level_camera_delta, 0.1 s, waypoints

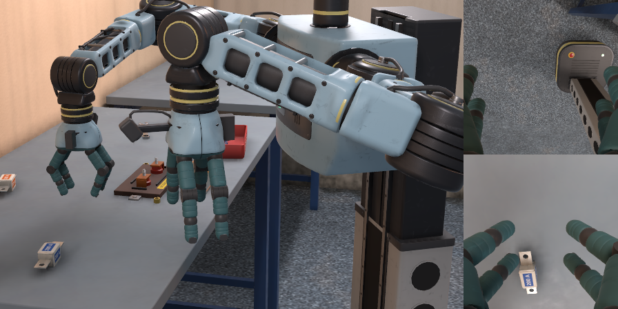R -290 509 1416, 1 100 1, 99 -1 -16, 46, tips 19 -31 131, 19 31 131, -19 31 130, -19 -30 131. L -44 360 910, 0 100 0, -24 0 97, 112, tips 19 66 131, 19 -66 131, -19 -66 131, -19 66 131. Base. Camera 1466, 0 30 95, 100 0 0

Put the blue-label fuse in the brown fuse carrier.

R470508424499507501499t500500500i500500500m500500500r500500500 L500500501500500500500
